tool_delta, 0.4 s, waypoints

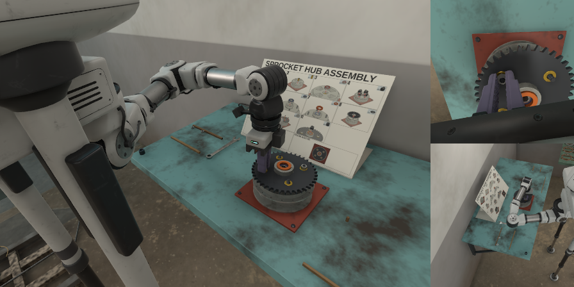R 94 397 483, 0 100 0, 56 0 83, 12. Base. Camera 500, -5 55 83, 100 9 0

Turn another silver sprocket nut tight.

R499500500500500500515 B500500500
